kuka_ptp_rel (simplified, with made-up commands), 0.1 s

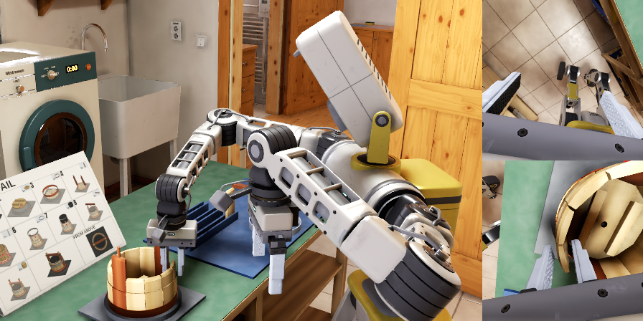R joints 98 35 -108 97 -85 76 -17, 457 -143 926, 0 0 -100, 98 -21 0, 26. L joints 117 62 -82 118 -63 111 -118, 330 248 1151, 0 0 -100, 0 -100 0, 110. Torso joints 421. Base. Camera 537 1050 1638, -18 -92 -34, -98 19 2

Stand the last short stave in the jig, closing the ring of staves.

R: PTP_REL {A1 1.43, A2 1.46, A3 0.52, A4 1.42, A5 0.95, A6 1.30, A7 2.85}
L: PTP_REL {A1 0.02, A2 -0.07, A3 0.00, A4 0.01, A5 0.03, A6 0.00, A7 0.08}
